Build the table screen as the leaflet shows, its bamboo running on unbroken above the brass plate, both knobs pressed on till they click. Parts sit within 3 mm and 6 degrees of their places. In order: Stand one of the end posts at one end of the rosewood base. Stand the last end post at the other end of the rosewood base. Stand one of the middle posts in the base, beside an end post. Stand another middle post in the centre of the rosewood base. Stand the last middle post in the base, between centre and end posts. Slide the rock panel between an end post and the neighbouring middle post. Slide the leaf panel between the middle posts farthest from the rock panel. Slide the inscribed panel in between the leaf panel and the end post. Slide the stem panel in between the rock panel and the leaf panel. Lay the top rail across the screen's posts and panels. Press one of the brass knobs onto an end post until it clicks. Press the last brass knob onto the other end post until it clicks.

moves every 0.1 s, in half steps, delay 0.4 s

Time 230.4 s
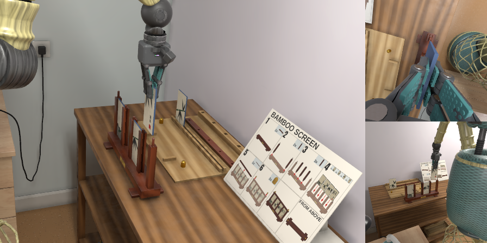C526 R490624558501600501409501459004e425467536

R497532499
R497544499
R500558500
R501576502
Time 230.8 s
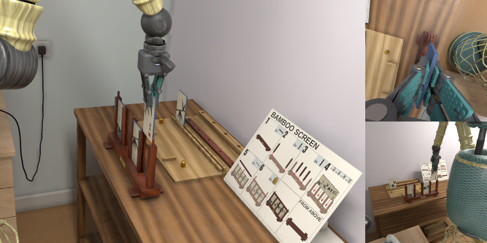C526 R491631558501600501409501459004e432470538

R500590500
R500592500
R500586500
R498568501
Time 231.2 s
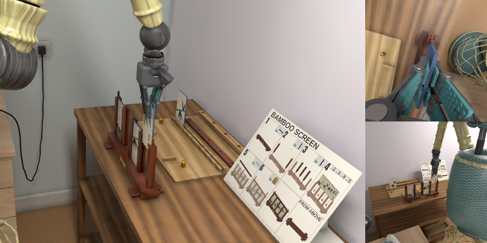C526 R490641558501600500409501459004e443474542

R497548499
R497528499
R497516499
R498506501
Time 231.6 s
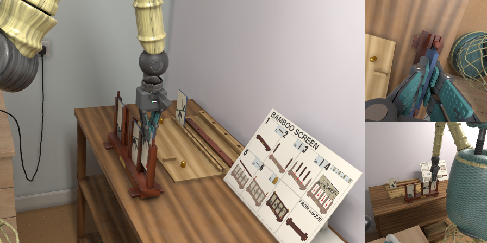C526 R491661558500600500409500459004e464486549

hold
hold
R500500500500500500513
hold
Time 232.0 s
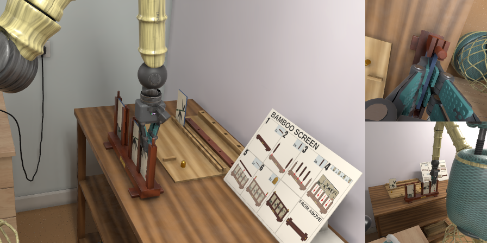C526 R491669558501600500409501459004e473493551

hold
R498500501
hold
hold
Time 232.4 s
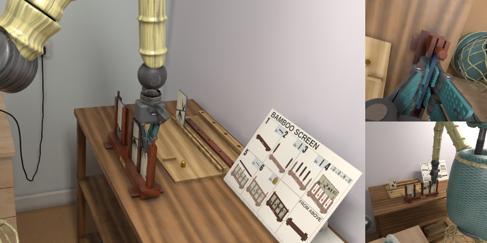C526 R491669558501600500409501459008e473493551

hold
hold
R500476500500500500521
R501450502
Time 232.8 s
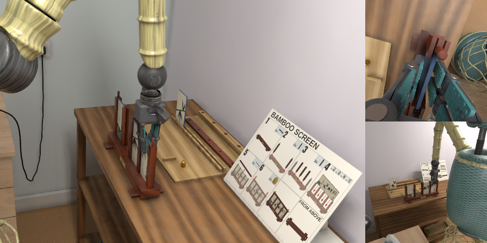C526 R491669558501600500409501459019e473493551

R499426511
R502416525e409446489
R511432557e420466513
R519462586e442494546
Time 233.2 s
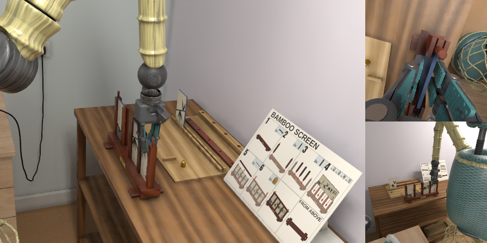C526 R491667558501600500409501459019e471491551

R525486602e462514562
R526498605e475524564
R523504602
R523506602
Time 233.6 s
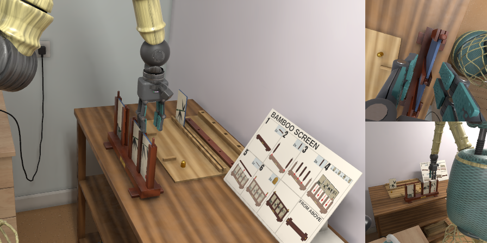C526 R492651565501600501409501459040e453481550

R523508604
R523510604
R523508602
R523508602
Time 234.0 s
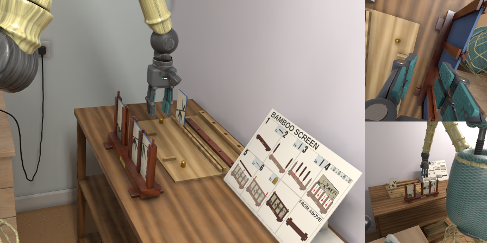C526 R497650587501600500409500459040e446486564

R523508602
R525510602
R525508602e507546544
R525508602e506548542
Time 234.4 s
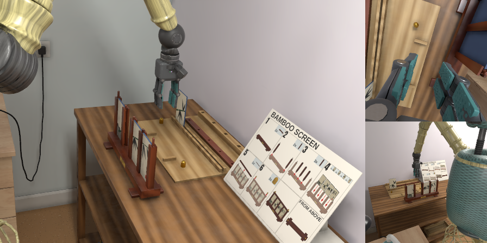C526 R502651610501600500409500459040e443494578

R525508602
R523508602
R523508604
R525508602
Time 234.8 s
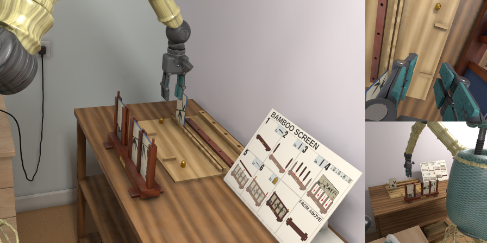C526 R507653633500600500409500459040e442504590

R524510593
R521512586
R519520572
R515524556
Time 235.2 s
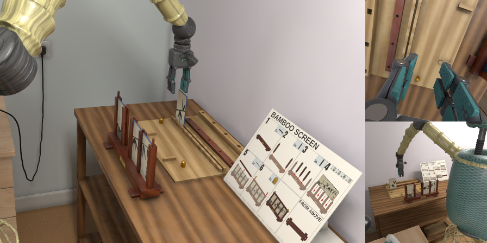C526 R513655656500600500409500459040e442517600

R510528535
R506526517
R502516506
hold
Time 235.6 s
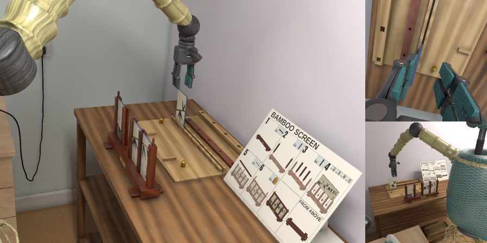C526 R517658675500600500409500459040e445531608

hold
hold
R499528498500498500476
R499558498
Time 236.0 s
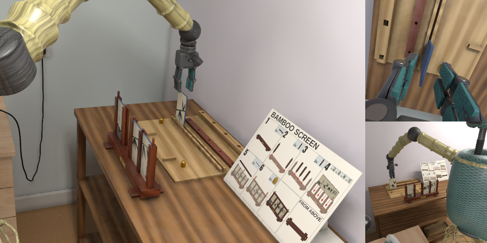C526 R518663680501600500409501459040e447538611

R500564500
R501548502
R499526498
hold
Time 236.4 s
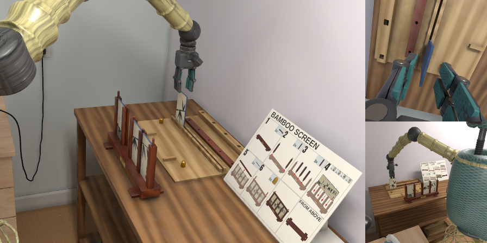C526 R518665680501600500409501458040e447539611

hold
R498500501500500500484
hold
hold
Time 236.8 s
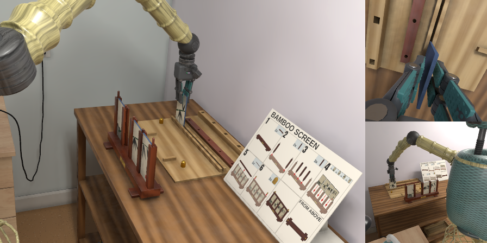C526 R519676680501600500409501458016e449546613

hold
hold
hold
R500484500
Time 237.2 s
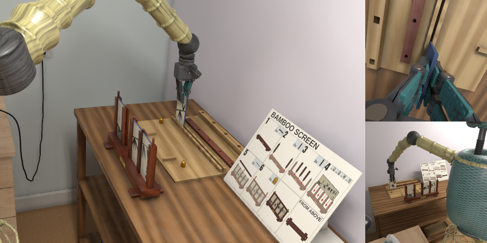C526 R518676680501600500409501458004e449546613

R499466498
R495446493
R488432483
R473430459
R457436432
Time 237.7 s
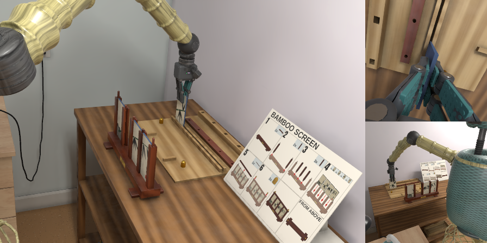C526 R518675680501600500409501458004e449545613

R450442416
R446446413
R446450413
R447452415
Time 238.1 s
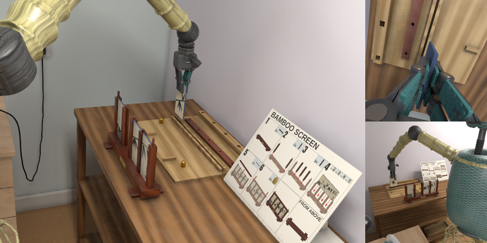C526 R516662676501600501409501458004e445533609

R446450413
R446450413
R446450413498502501500
R446450413
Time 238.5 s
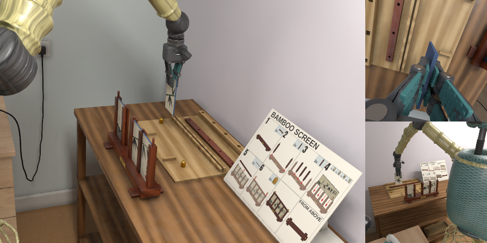C526 R505650657501600501409502458004e436512599

R449450414
R449450414e459438430
R448450412e458442428
R449452414e450448430
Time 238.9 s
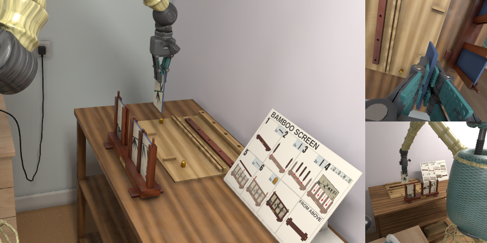C526 R493640638501600501409502459004e426496586

R448460418
R454474427
R468498450
R483516470
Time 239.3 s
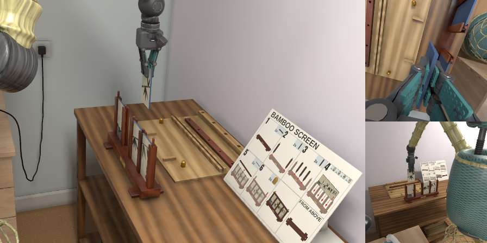C526 R482629619501600501409502459004e416482571

R494516487
hold
hold
R497498499
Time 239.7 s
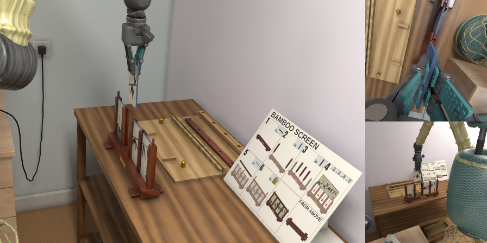C526 R472623603501600501409502459004e408475559

hold
R501508502500502500500
R500516500
R500524500
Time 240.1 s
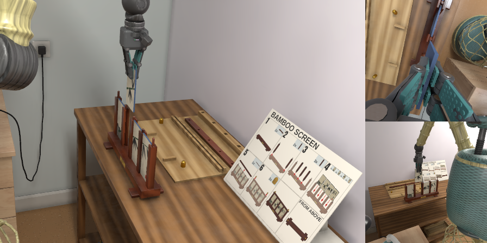C526 R472626602501600500409501459004e408475559

R500530500
R500532500
R500534500
R499544498
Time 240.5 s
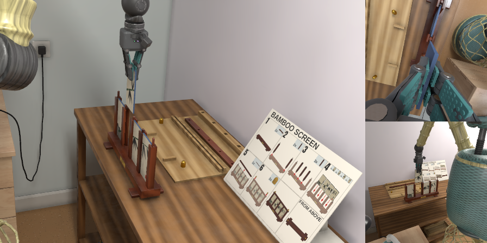C526 R472627602501600500408501460004e409475560

R499560498
R500578500
R501590502
R500592500
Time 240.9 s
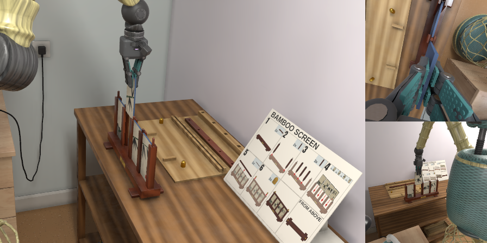C526 R472634602501600500409501460004e414478564

R497586499
R497568499
R498548501
R498530501
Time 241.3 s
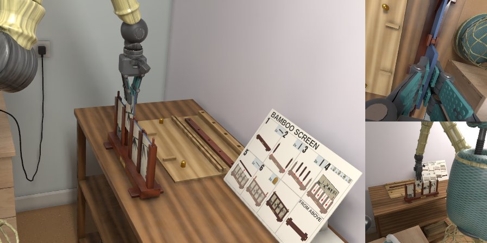C526 R472651602501600500409501460004e427486574

R500516500
R499506498
hold
hold
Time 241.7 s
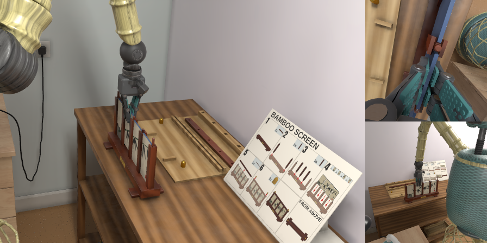C526 R472667602501600500409501460004e439495581

hold
R500500500
hold
hold
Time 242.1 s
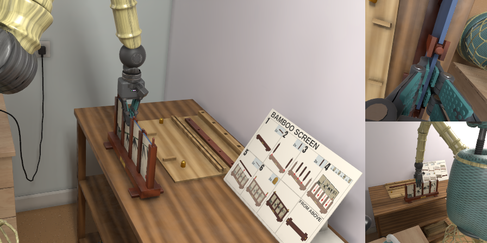C526 R472669602501600500409501460004e441497582

hold
R500500500500500500513
hold
hold
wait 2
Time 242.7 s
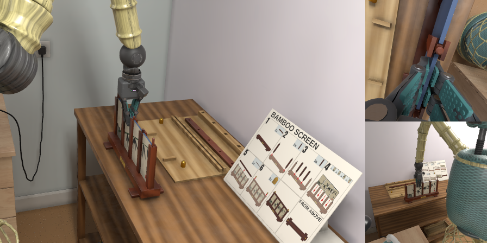C526 R472669602501600500409501460004e441497582

hold
R498478501500500500521
R500454500
R508430504
R521422512
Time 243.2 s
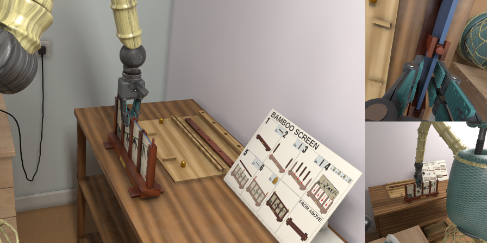C526 R472669602501600500408501460019e441497582

R548446530
R575484546
R590512551
R588526552
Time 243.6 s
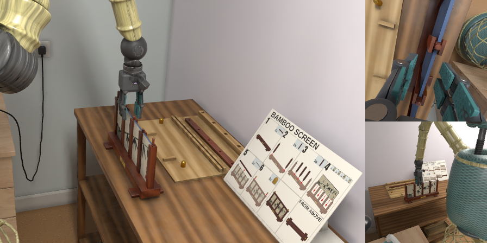C526 R473660602501600500409501460040e434491578

R583530550
R582532548
R582534548502498499500
R585536549e561554523
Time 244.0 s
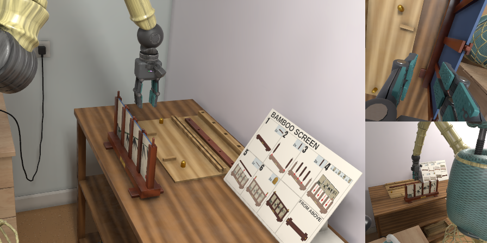C526 R487654611500600500409500460040e434493580

R585534549e557558525
R583534550e552562527
R581536550e549566525
R580538548e550568523
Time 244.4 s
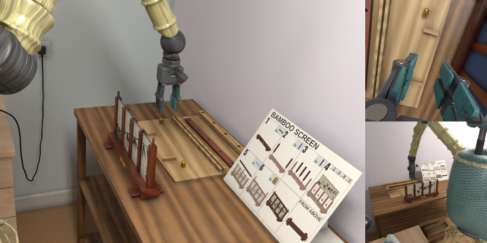C526 R505661621500600500409500459040e446504588

R581544546
R579548545
R569552540
R559554535
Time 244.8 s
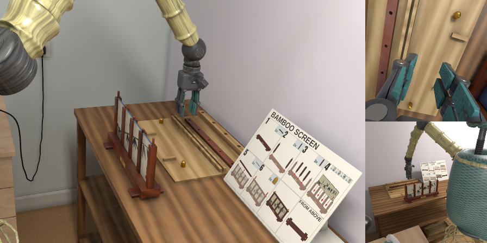C526 R524668632500600500409500459040e458518594

R543554525
R529552517
R516542509
R506532504
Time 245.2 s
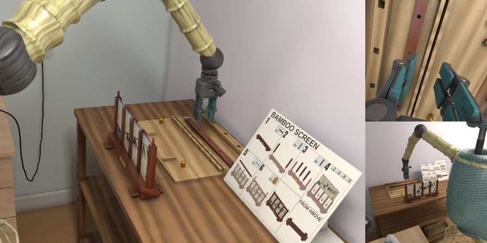C526 R541678642500600500409500459040e468535599

R499516503
hold
hold
hold
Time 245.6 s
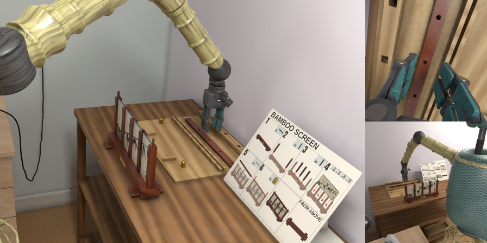C526 R548689646500600500409500459040e474548601

R498528501500500500495
R498554501
R499558498
R500544500
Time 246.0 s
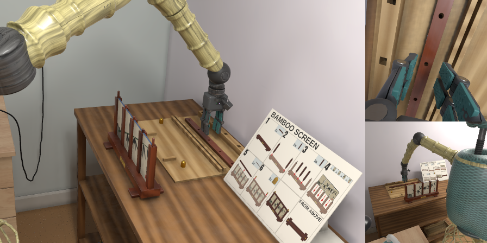C526 R548692646500600500409501459040e475550601

R499522498
R499504498
hold
R498500501500500500465
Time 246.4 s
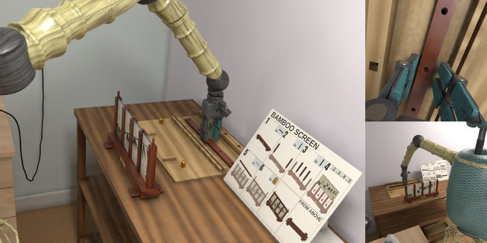C526 R548701647500600500409500458035e476557603

hold
hold
hold
hold
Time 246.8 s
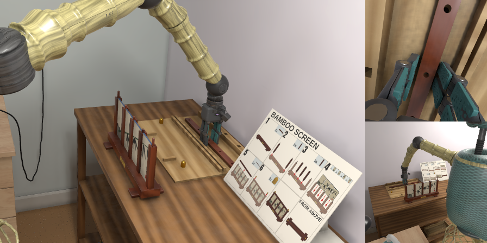C526 R548703646500600500409500458035e477559603

hold
R499484498
R497468499
R489446493
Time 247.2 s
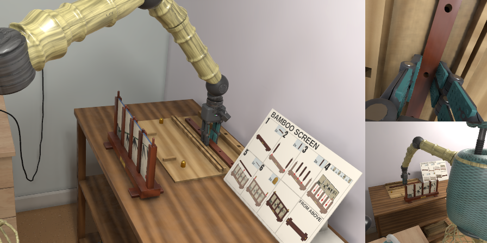C526 R548704647500600500409500458026e477559603

R478430484
R455428467
R434434451
R423440444
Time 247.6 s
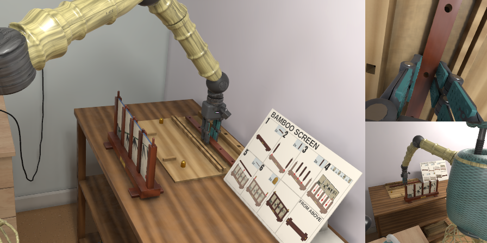C526 R548700646500600500409500458026e477557602

R420442441
R418444440
R420446439
R420446439
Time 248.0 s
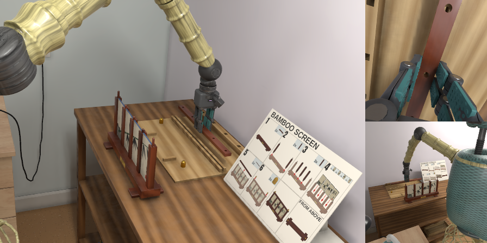C526 R538685638501600501409501459026e470539599

R420444441
R420444441
R420446439
R420446439
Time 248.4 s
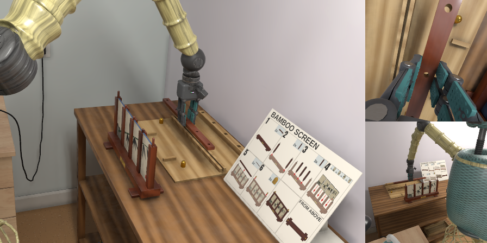C526 R520673625501600501409501459026e461519592

R420444439498502501500
R420444441e442434450
R420448441e445440445
R425456443e445448451
